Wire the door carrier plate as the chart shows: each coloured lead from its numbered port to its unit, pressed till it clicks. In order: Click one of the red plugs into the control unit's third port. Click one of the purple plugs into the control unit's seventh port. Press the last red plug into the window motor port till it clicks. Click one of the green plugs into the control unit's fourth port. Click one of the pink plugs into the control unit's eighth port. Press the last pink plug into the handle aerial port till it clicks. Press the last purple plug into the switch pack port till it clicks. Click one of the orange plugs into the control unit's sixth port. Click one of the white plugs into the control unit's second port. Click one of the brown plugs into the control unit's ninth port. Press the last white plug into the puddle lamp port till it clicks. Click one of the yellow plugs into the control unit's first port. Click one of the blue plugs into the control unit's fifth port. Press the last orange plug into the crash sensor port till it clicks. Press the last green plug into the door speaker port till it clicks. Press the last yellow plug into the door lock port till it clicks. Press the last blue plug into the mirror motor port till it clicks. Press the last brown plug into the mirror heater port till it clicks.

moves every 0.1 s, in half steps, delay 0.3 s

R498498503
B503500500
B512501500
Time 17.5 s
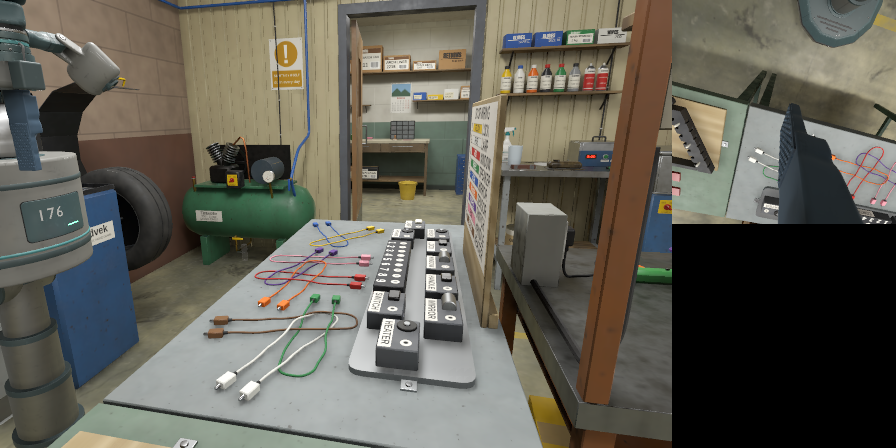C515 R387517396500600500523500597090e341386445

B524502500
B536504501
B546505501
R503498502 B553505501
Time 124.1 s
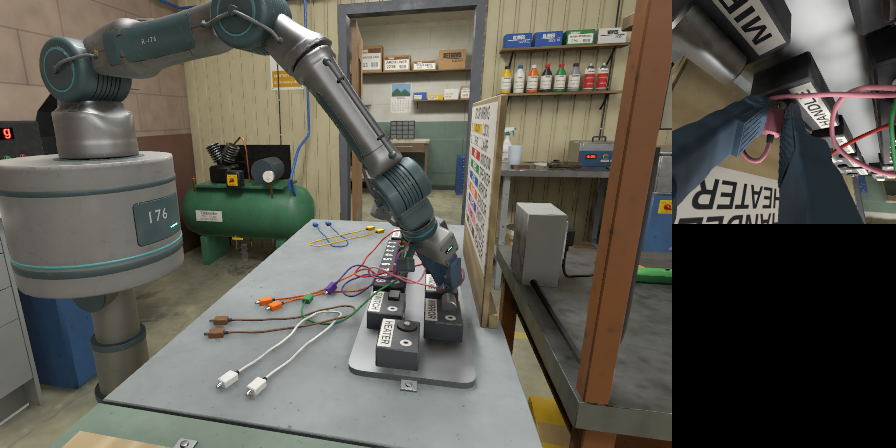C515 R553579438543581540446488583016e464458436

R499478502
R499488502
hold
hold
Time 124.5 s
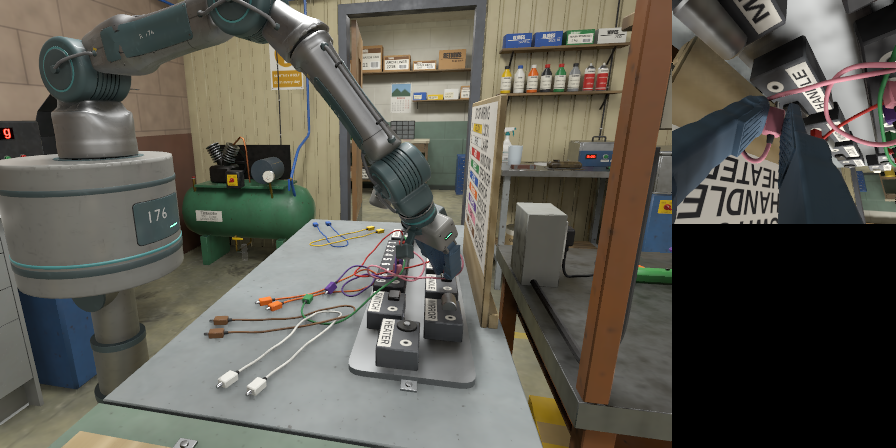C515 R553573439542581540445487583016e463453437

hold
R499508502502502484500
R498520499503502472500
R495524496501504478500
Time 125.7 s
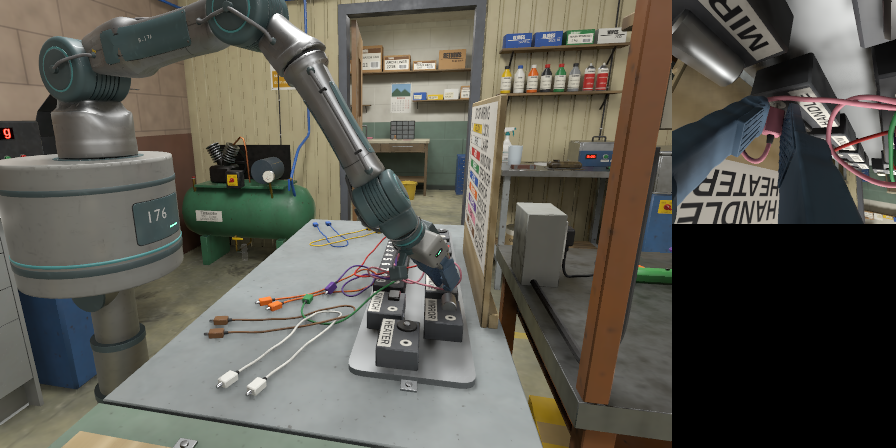C515 R553580438554574540445495583016e463459435

R498510503
R498508503499500502510
R498506503499500502506
R498504503
R498502503498500503500
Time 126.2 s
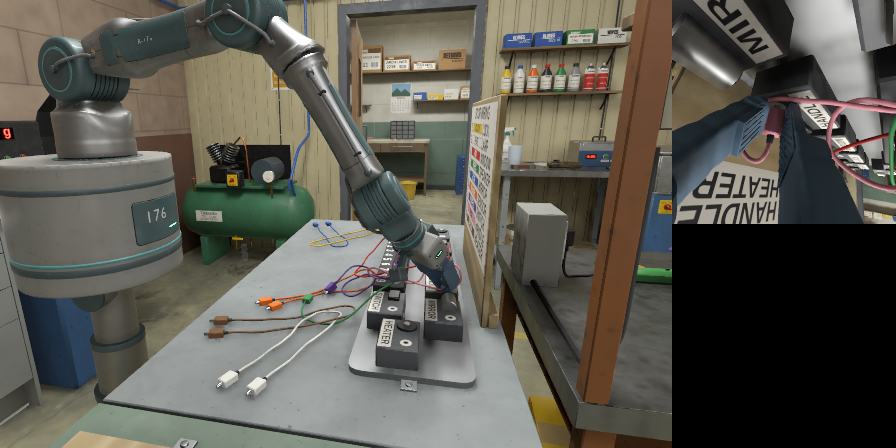C515 R553580438554573541445495583016e463459434

R496500502495500504500
R494494501491500506500
R494490501488500506500
R496486499488500503500
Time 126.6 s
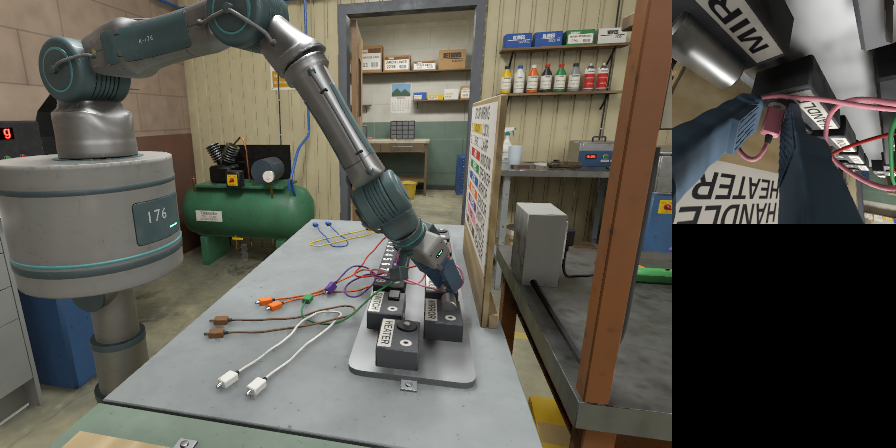C515 R553580438553575539445495583021e463458435

R497488498492500501500
R497494500496500502500
hold
hold
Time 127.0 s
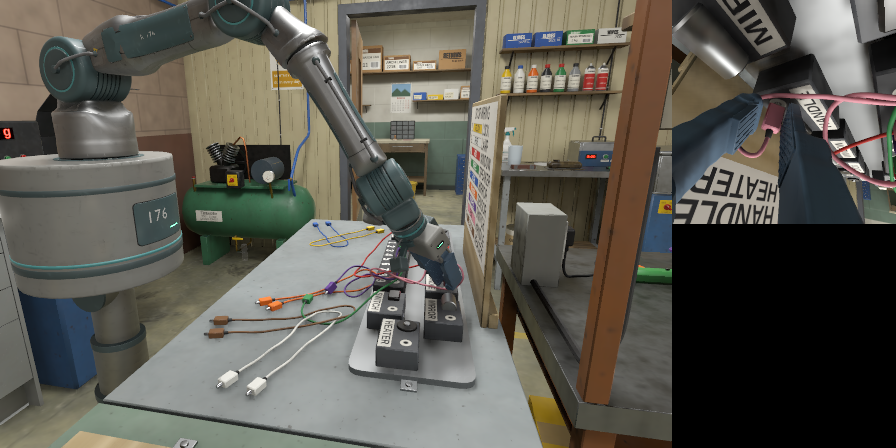C515 R552579437551579533445500584022e463454437

R497496500
hold
hold
R497498500
R497500500500500500478
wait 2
R499498502
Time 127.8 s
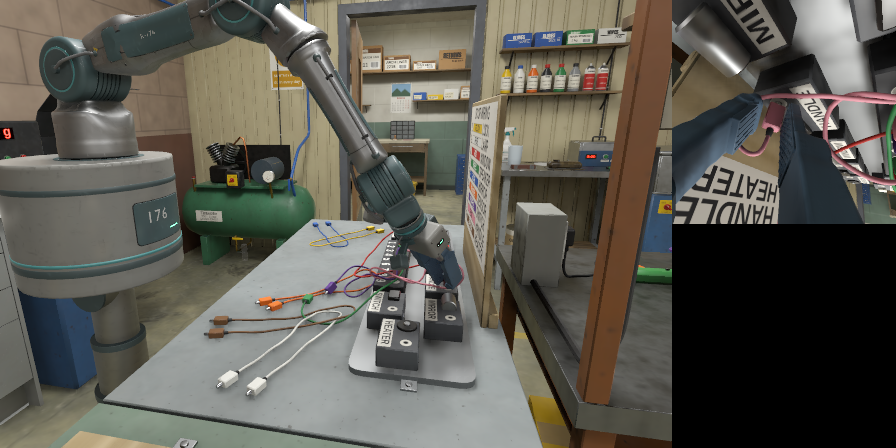C515 R552579437550580533445500584022e463454438

hold
R499500502
R499502502
R499508502
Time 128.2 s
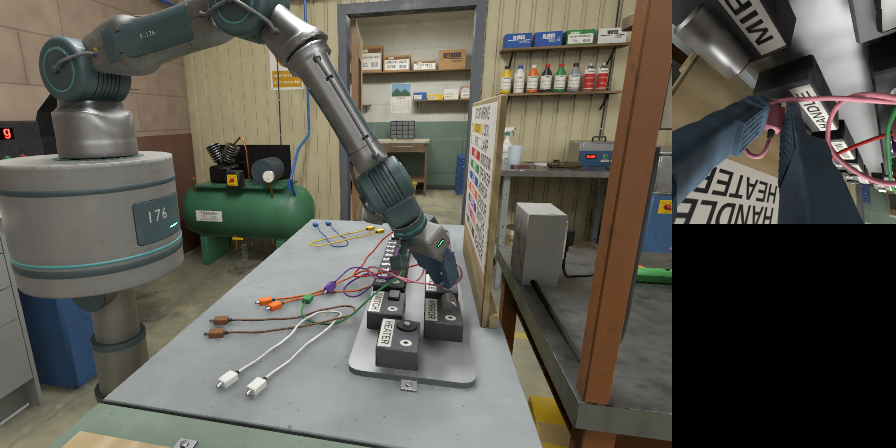C515 R552579438550580533445499584015e463454438

R498514503
R499520504
R499526504
hold
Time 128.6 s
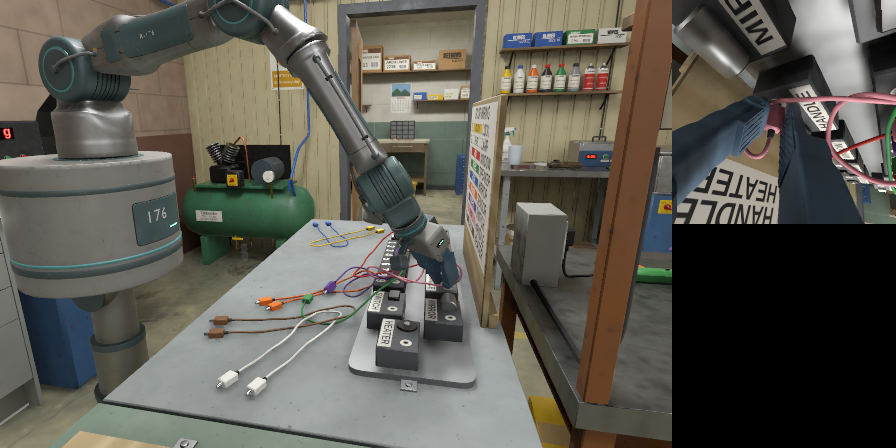C515 R552579438550580534445500584015e463455437

R499516502
R499506502
R498494499
R498492499
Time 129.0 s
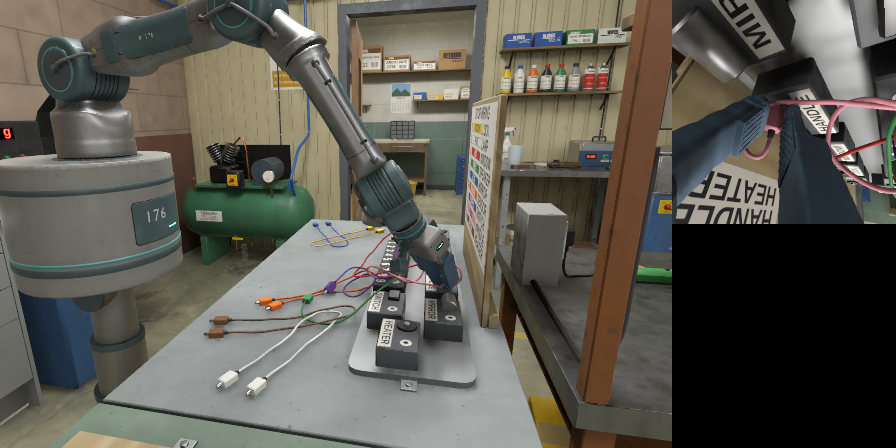C515 R553580438551579534445500584015e464456437

hold
hold
R494494501500500500500
hold
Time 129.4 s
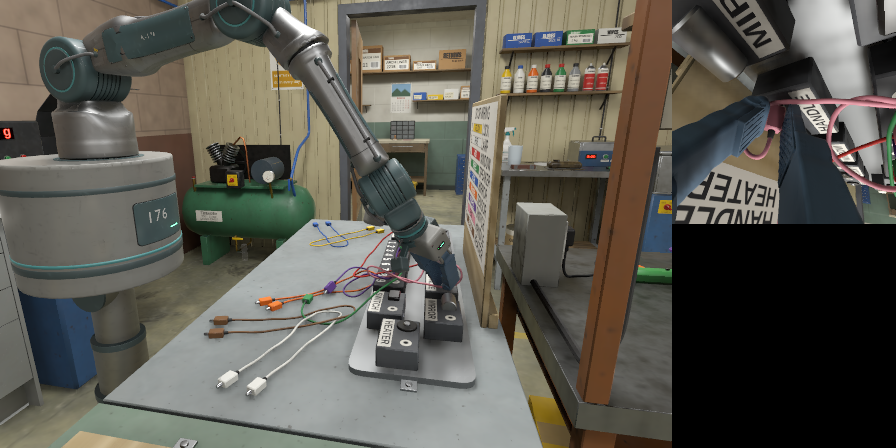C515 R553580438549580534445499584015e464455438

hold
hold
R494494501500500500510
R494494501500500500506
hold
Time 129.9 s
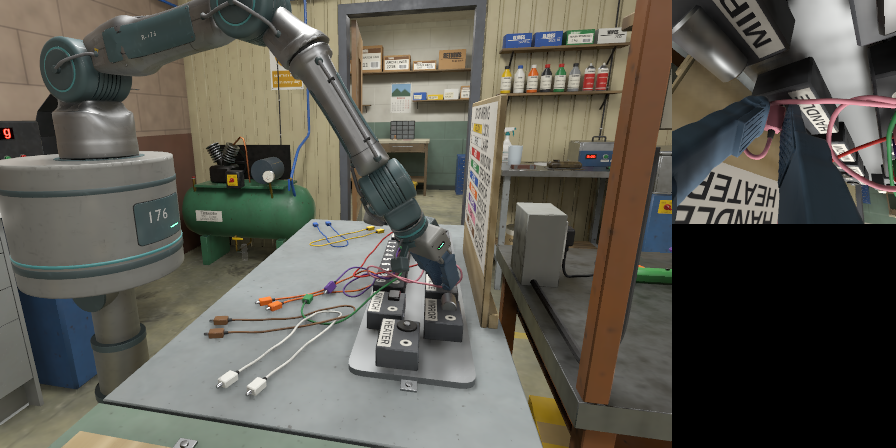C515 R553580438549580534445499584015e463455438

hold
R497496500
R497490498498500499500
R489478495
R478458489
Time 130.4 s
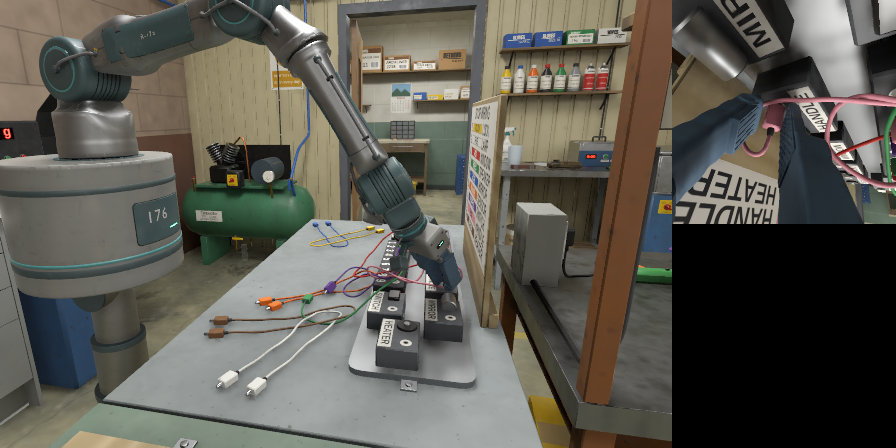C515 R552580438549580534445499584021e463454437

R465440490504498501500
R456420500508494506500
R448412517512488514503
R442414539514480525503
